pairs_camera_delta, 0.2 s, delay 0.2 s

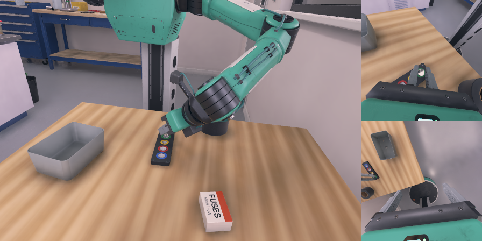R -370 -307 580, -6 88 47, -95 -19 23, 110. L -38 23 621, -55 32 77, 73 -28 63, 19. Camera 353, 6 -88 -47

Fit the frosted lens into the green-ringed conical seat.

R: position x=+0 y=+0 z=+0 rotation rx=-0.1 ry=+0.0 rz=+0.0 | L: position x=-1 y=+6 z=+5 grip=-2
